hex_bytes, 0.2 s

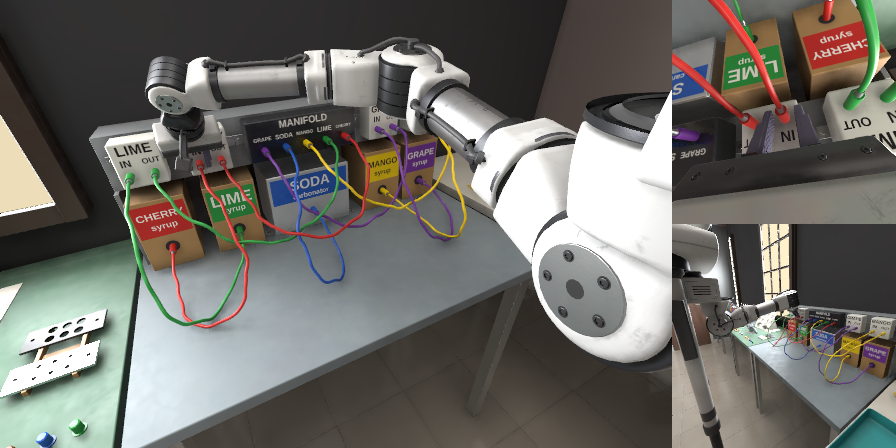R -316 236 648, -26 77 58, -91 0 -41, 28. Base. Camera 499, -3 54 84, 100 5 0

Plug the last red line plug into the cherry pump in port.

7FF7C564F800800800BDE800800800
